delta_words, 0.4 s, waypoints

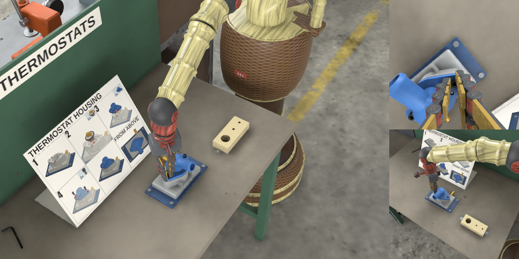R -101 1308 1010, -1 100 0, -95 -1 -32, 11. Camera 1405, -1 74 67, 100 1 0

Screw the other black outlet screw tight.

R away 1 tipaway 0 open 15
